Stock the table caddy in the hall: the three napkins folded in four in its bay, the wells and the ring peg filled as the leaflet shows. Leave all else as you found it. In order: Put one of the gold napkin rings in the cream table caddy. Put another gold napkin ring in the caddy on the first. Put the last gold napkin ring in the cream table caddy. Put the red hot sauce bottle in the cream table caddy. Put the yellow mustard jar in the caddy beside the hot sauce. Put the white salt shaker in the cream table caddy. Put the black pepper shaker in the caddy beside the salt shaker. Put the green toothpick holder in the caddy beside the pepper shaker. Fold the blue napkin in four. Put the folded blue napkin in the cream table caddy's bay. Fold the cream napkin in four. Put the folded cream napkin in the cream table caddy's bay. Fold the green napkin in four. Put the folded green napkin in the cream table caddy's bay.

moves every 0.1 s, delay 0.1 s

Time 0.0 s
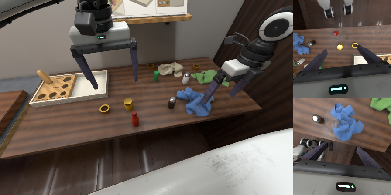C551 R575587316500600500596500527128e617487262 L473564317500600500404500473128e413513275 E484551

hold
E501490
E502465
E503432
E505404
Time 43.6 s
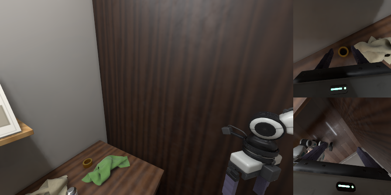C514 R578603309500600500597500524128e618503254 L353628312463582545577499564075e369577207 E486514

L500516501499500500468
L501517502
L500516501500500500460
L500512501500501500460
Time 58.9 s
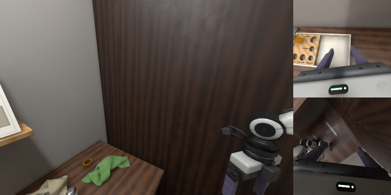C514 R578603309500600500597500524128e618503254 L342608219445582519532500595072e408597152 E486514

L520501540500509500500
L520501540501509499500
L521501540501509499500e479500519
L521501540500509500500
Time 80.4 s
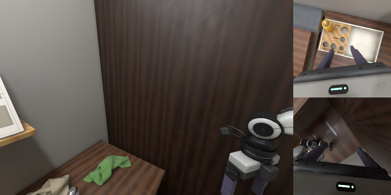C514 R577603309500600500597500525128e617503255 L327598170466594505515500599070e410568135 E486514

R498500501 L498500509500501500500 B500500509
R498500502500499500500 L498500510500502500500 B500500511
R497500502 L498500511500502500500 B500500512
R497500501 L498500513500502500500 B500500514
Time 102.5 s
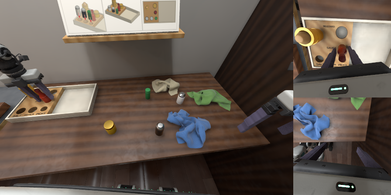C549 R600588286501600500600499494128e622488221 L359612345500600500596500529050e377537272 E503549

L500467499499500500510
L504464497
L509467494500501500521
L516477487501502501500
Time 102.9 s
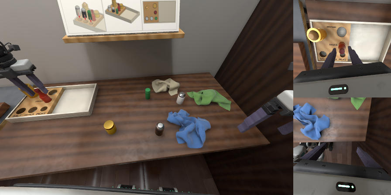C549 R600588286501600500600499494128e622488221 L359599344500600500596500529050e376532271 E503549

L524487480502503501525
L531495477503505500500
L535500476502506500500
L538502478502505500500
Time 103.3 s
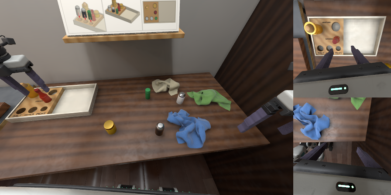C549 R600588286500600500600499494128e622488222 L371592335498600504597501523075e368531257 E503549

L540503481503505499500
L541505483503506499500
L541506484502506499500
L542506485502506499500
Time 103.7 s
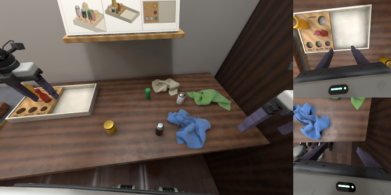C549 R600588286500600500600500494128e622488222 L386593328498600509599501516075e365532251 E503549

L542505485503505499500
L542505486503505499500
L542505486503506499500
L542505486503506499500e502498505
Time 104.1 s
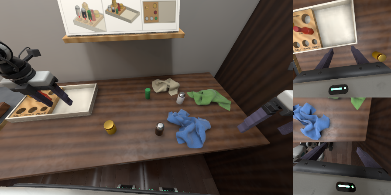C549 R600588286501600500600499494128e622488222 L405595321499599514600500508075e365533249 E503549

L542505485503506499500e504496508
L542505485503506500500
L541505485503506500500
L542505486503506499500
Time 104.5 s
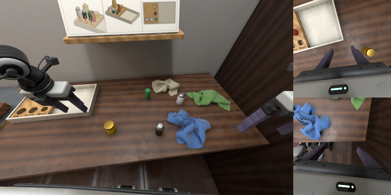C549 R600589286501600500600499494128e622488222 L423598315500598519600500498075e366533253 E503549

L542505486503505499500
L541506486502505500500e513499527
L540508487502505500500e517500531
L537511490502504500500e518503531
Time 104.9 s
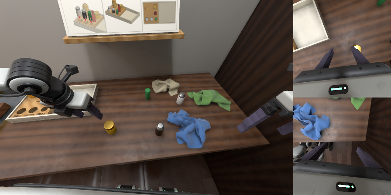C549 R600588286501600500600499494128e622488222 L442600308502597523600500490075e371533263 E503549

L532514492e519504529
L523513495500501499500
L515510498
L507505500
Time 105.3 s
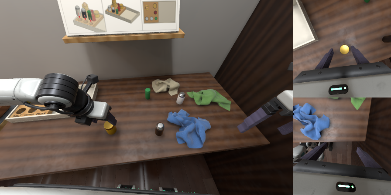C549 R600588286501600500600499494128e622488221 L455605304503597525599501486075e379534276 E503549

L502502500
hold
hold
hold
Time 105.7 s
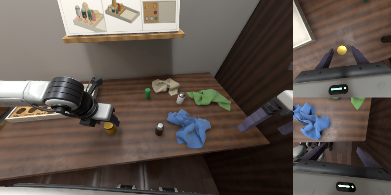C549 R600588286501600500600499494128e622488221 L457607304503597525599500486075e381535277 E503549

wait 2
L499502500
L499505500
L500510500
L500515500501500500500
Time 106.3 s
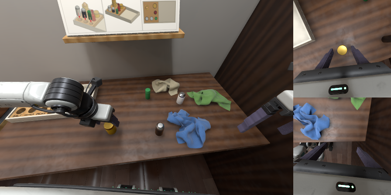C549 R600588286501600500600499494128e622488221 L457607304503597525599500486075e381536277 E503549

L499516500
L499515500
L499511500
L500507499
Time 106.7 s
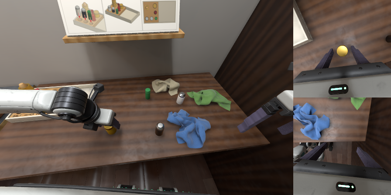C549 R600588286501600500600500494128e622488221 L457614304503597526599500486075e381539277 E503549

L500503500
L500501500
hold
hold
L500500500500501500460
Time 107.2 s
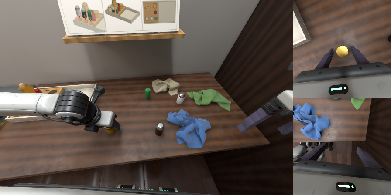C549 R600588286501600500600500494128e622488221 L457616304503597526599500486075e381540277 E503549

L500500500500501500460
L500500500500500500460
hold
L500500500500500500473
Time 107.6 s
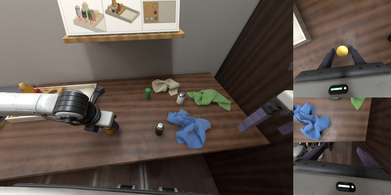C549 R600588286501600500600499494128e622488221 L457616304504597526599500486052e381540277 E503549

L500500500
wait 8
L500494500
L500486500
L499477501
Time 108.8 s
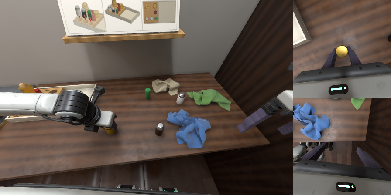C549 R600588286501600500600499494128e622488221 L457615304504597526599500486045e380540277 E503549

L496471502500499500500
L489472507500498500500e492484492
L482478513500497500500
L474486519500496500500
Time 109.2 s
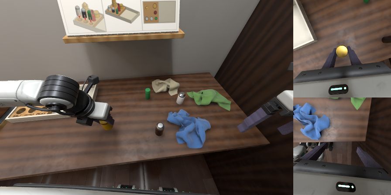C549 R600588286501600500600499494128e622488222 L454604305503597526599500487045e378534274 E503549

L467493522500495500500
L464496524500495500500
L464497524501495501500
L464497525501494501500
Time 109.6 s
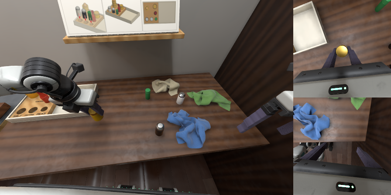C549 R600588286500600500600500494128e622488222 L439600316502597525600499495045e371533263 E503549

L464497525500494500500
L464497524500495500500
L464497524501495501500
L464497524501494501500
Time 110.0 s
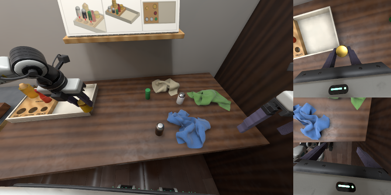C549 R600588286500600500600500494128e622488222 L425599326500597525600499502045e369533259 E503549

L464497524501494500500
L464497525501495500500
L464497524500495500500
Re499500500 L465496524500495501500e502496505
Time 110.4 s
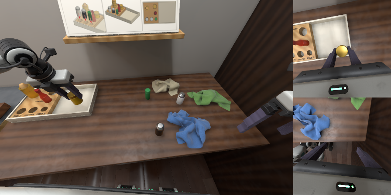C549 R600588286500600500600500494128e622488222 L407598338498597526599499511045e368534258 E503549

L464496524501494501500e504495508
L464497524501494501500
L463498523501494500500
L463500522500493500500
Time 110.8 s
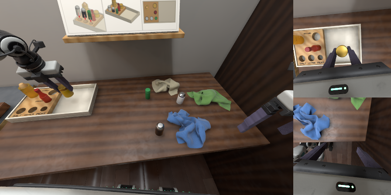C549 R600588286500600500600500494128e622488221 L393596348495597525598500519045e369532260 E503549

L463501522500492501500
L462501521501492501500
L461501519501492501500
L461503515501493501500
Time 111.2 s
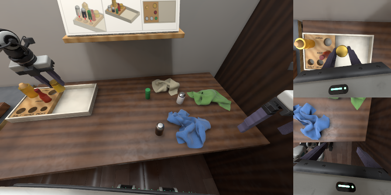C549 R600588286501600500600499494128e622488221 L376597357493597524595500530045e373532266 E503549

L463506510501495501500
L467510504
L474512500
L484513499
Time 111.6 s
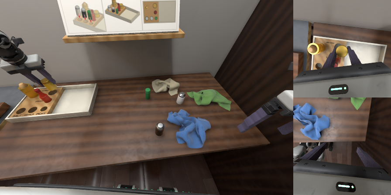C549 R600588286501600500600499494128e622488221 L360600362491597524593500537045e376534271 E503549

L493510500
L498505499
hold
L500500500
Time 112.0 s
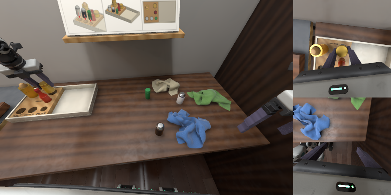C549 R600588286501600500600499494128e622488221 L355604362490596525593500537045e376536271 E503549

hold
hold
hold
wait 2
L500501500
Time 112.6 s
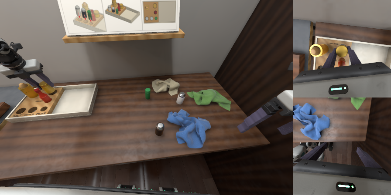C549 R600588286501600500600499494128e622488221 L355604362490596525593500537045e376536272 E503549

L500502500
L501503500
L501503500499499500500
L500503500
